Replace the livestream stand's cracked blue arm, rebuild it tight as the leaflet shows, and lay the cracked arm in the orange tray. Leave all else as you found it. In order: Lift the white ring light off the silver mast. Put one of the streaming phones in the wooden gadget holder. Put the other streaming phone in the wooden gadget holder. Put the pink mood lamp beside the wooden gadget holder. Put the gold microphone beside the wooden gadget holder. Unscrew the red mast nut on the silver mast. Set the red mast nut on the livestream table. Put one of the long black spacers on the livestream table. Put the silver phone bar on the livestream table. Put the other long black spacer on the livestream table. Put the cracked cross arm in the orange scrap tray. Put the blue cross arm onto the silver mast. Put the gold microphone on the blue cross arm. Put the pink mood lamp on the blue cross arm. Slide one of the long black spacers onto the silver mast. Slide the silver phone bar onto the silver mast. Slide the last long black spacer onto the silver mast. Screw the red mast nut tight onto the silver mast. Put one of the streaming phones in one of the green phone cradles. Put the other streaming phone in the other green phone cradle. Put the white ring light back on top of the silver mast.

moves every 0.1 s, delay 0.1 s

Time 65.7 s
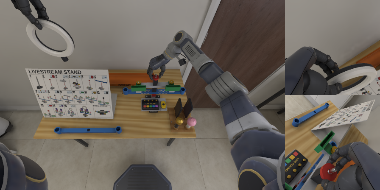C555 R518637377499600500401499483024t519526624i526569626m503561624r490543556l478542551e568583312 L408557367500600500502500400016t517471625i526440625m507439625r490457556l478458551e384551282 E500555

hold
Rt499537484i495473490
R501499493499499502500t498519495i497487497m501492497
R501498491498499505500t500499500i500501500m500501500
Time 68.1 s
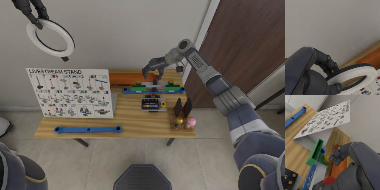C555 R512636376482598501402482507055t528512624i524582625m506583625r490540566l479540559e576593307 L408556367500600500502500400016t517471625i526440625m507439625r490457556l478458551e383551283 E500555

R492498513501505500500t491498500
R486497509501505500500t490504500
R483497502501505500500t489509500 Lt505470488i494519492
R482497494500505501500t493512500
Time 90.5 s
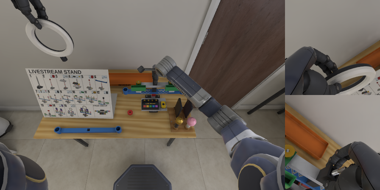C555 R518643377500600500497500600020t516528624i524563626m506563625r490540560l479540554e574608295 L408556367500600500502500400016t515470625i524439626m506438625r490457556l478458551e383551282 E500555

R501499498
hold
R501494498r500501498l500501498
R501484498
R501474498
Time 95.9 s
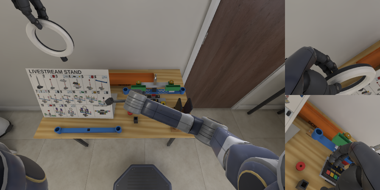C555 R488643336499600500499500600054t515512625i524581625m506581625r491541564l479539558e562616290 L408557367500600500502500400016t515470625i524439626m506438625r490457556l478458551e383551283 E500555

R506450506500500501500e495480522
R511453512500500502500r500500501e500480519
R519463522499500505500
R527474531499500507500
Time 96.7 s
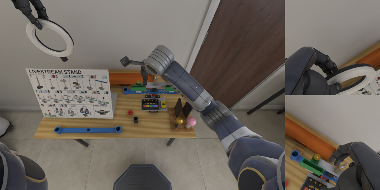C555 R502614355486599499498500600054t515512625i524581625m506581625r490541566l478539560e569606299 L408557367500600500502500400016t515470625i524439626m506438625r490457556l478458551e383551283 E500555

R531512537501500508500
R528522533501500507500
R521535524500501506500
R513543515501501504500
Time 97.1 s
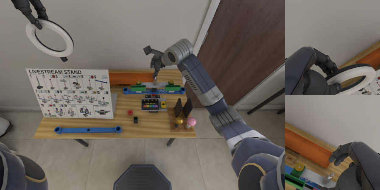C555 R515619372474597499498501600054t515512625i524581625m506581625r490541566l478539560e575608295 L408557367500600500502500400016t515470625i524439626m506438625r490457556l478458551e383551282 E500555

R506543507
R503538501
R501527499500500500500
R501516499e501503497
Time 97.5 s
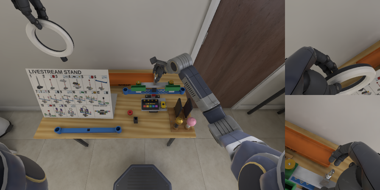C555 R518637377471596500498500600054t515512625i524581625m506581625r490541566l478539560e574614288 L408557367500600500502500400016t515470625i524439626m506438625r490457556l478458551e383551282 E500555

R501507499
hold
hold
Lt505471488i498517494m499511495
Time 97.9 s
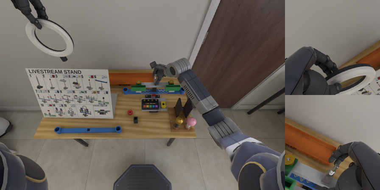C555 R518641377471596499498500600054t515512625i524581625m506581625r490541566l478539560e575615287 L408556367500600500502500400016t515470625i524439626m506438625r490457556l478458551e383551282 E500555

hold
hold
R501508499t500505500i500495500m500495500
R501516499
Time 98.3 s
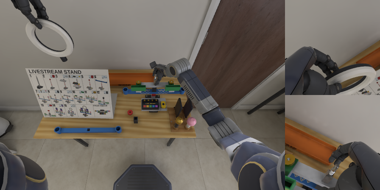C555 R518641377471596499498500600053t515512625i524581625m506581625r490541566l478539560e575615287 L408556367500600500502500400016t516470625i526439626m505438625r490457556l478458551e383551283 E500555

R500521498t500505500i500495500m500495500
R500522498t500504500i500496500m500495500
R500519499501500501500t500504500i500496500m500495500
R501514499t500504500i500496500m500495500
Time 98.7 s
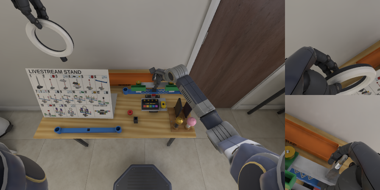C555 R518651377471596499498500600040t515518625i524574625m506574625r490541566l478539560e573617284 L408556367500600500502500400016t516470625i526439626m505438625r490457556l478458551e383551283 E500555

Rt500505500i500496500m500495500
R501501499t499505500i500496500m500495500
Rt499505500i500496500m500495500
Rt500505500i500496501m500495500
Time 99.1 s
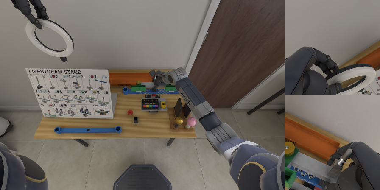C555 R518654377470595500498500600029t515524625i524569625m506567625r490541566l478539560e573619283 L408556367500600500502500400016t516470625i526439626m505438625r490457556l478458551e383551283 E500555

Rt500505500i500496500m500495500
Rt500501500i500495500m500499500
Ri500494499
Rt501507498i500498499m500496498l501500499
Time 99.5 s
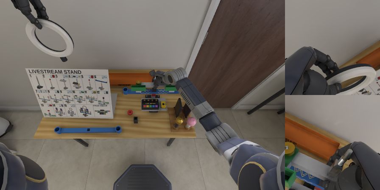C555 R518653377470595500498500600024t515526625i524565626m506565626r490541566l478539560e573619283 L408556367500600500502500400016t516470625i526439626m505438625r490457556l478458551e383551283 E500555

Rt502520494i499493497m500490496r500500498l501500498
Rt503530489i498488496m499485494r500500497l501500497
Rt503532487i498485495m499484493r500500497
Rt503531488r500500497l501500497
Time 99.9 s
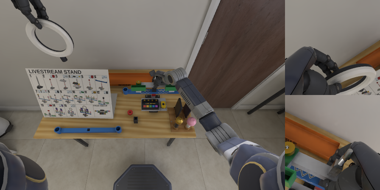C555 R518654377470595500498500600020t515529624i524564625m506564625r490541563l479539557e573619283 L408556367500600500502500400016t516470625i526439626m505438625r490457556l478458551e383551282 E500555

R501493499r500500497
R501484498l501500498
R501473499r500500497l500500498
R501465499e506489512
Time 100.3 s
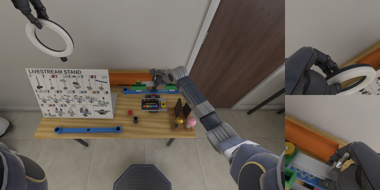C555 R518650376470595500499500600020t515529624i524564625m506564625r490540561l479539555e573618283 L408556367500600500502500400016t516470625i526439626m505438625r490457556l478458551e383551282 E500555

R501461498t504531488i497486495r500501497l500501498e507486514
R502461498
R502461499 Lt504471489i495518493m500511495
R501461499r500501498l500501499
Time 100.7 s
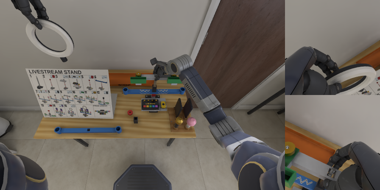C555 R518634377470595500499499600020t515528624i523564625m506564625r490541558l479540553e575614288 L408557367500600500502500400016t516470625i525439626m505438625r490457556l478458551e383551282 E500555

R497466493
R491474484
R484489473r499501499l500501499
R477506464e495513488
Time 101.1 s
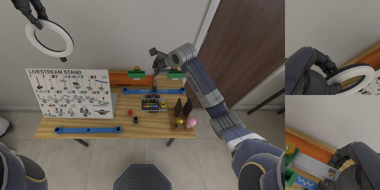C555 R515621372470595500498499600020t515529624i523564625m506564625r490542556l478541552e575610292 L408557367500600500502500400016t516470625i523439626m505439625r490457556l478458551e383551282 E500555

R475518459e493519481
R477523458e492521475
R482529460e492523469
R489535463e492524461
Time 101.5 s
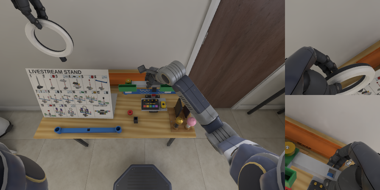C555 R505630355470595500498499600020t515529624i523564625m506564625r489543556l478542551e573618283 L408556367500600500502500400016t516470625i523439626m505439625r490457556l478458551e383551282 E500555

R497540466e491524453
R504542470e488522446
R508544473
R510545475
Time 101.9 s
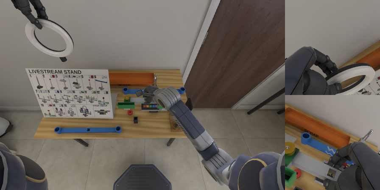C555 R504648342470595500499499600020t515529624i523564625m506564625r489543556l478542551e568629262 L408556367500600500502500400016t516470625i523439626m505439625r490457556l478458551e383551283 E500555

R510545476
R509543477
R509543477
R510545476 Lt503471489
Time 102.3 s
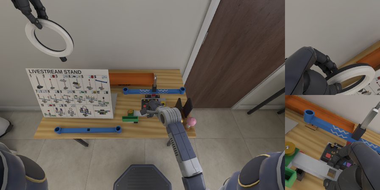C555 R508668332470595500499500600020t515529624i523564625m506564625r489543556l478542551e547632233 L408556367500600500502500400016t516470625i523439626m505439625r490457556l478458551e384551283 E500555

R510544478
R507540484
R505534490
R503528495
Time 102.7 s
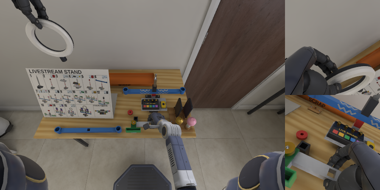C555 R511687324470595500499500600020t515529624i523564625m506564625r489543556l478542551e536627222 L408556367500600500502500400016t515470625i523439626m505438625r490457556l478458551e384551283 E500555

R502522498
R501516499
R501510499
hold
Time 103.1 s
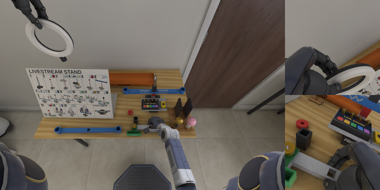C555 R512697324470595500499500600020t515528624i523563625m506563625r489543556l478542551e538628222 L408556367500600500502500400016t515470625i523439626m505438625r490457556l478458551e384551283 E500555

R501501498
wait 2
R501502498t501518495i499492498m500492498
R500501498t500502500i500499500m500499500
Rt500499500i500501500m500501500
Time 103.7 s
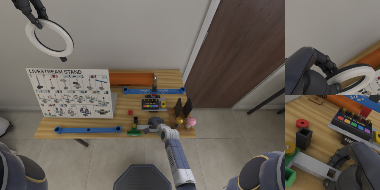C555 R512697324470596501499499600020t515528624i523563625m506563625r489543556l478542551e538628223 L408556368500600500502500400016t515470625i523439626m505438625r490457556l478458551e384551283 E500555

R500498498t500498500i500503500m500503500
R501490499t500498499i500504500m500504500
R502479501500500501500t500494499i500507500m500508500r500499502l500499501
R506470509t500487499i500514500m500514500r500499504l500498504
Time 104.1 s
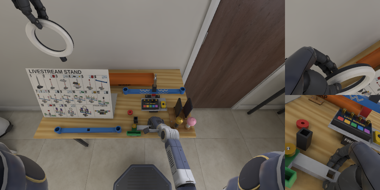C555 R511695324470596500499500600026t515524625i523566625m506566625r489543556l478542551e537628222 L408556367500600500502500400016t515470625i523439626m505438625r490457556l478458551e384551283 E500555

R512465518500500501500t500489500l501497504
R518466528500500502500t500494500r500499506l501499505
R521469535500500503500
R522470538r500499505l501500503 Lt502472489m500510496
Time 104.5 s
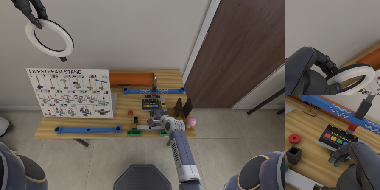C555 R516681332469595500499499600051t515513624i523580625m506579625r490541561l478539555e542630228 L408556367500600500502500400016t515470625i523439626m505438625r490457556l478458551e384551283 E500555

R522471537500500502500r500500502
R521471536500500503500r500500502l500500502
R521470536500500503500e542493546
R522469537500500502500l500500501
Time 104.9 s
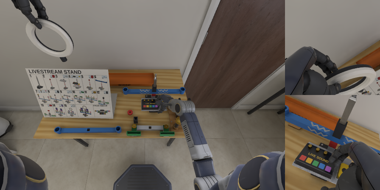C555 R525668348465594500499500600052t515513624i523580625m506580625r490540565l479539559e559632246 L408556367500600500502500400016t514470624i523439626m506438625r490457556l478458551e383551283 E500555

R522470537500500502500
R520471538500500503500
R516472538
R497480533501500502500
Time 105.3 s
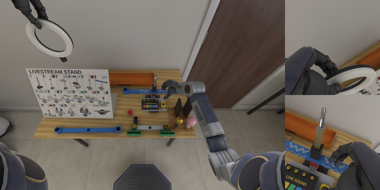C555 R533656365462593499499500600052t515513624i523580625m506580625r490540566l478539560e574626266 L408556367500600500502500400016t514470624i523439626m506438625r490457556l478458551e383551283 E500555

R477490527501500503500
R467501514 Lt505472489m500511495
R467508503
R475510497
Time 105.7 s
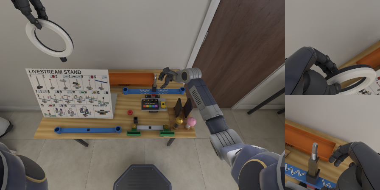C555 R526651377459591499498500600052t515513624i523580625m506580625r490540566l478539560e574620279 L408556367500600500502500400016t514470624i523439626m506438625r490457556l478458551e383551282 E500555

R485506497
R493502498500500501500
hold
hold
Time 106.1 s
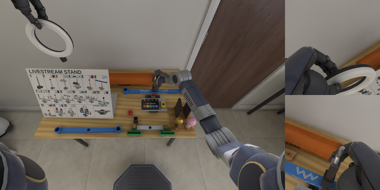C555 R518654377459591499498500600052t515513624i523580625m506580625r490540566l478539560e572621280 L408556367500600500502500400016t515470625i523439626m506438625r490457556l478458551e383551283 E500555

hold
R501504498t500505500i500496500m500496500
R501509498i500495500e502500499
R502512498501501500500t500505500m500496500e501500499
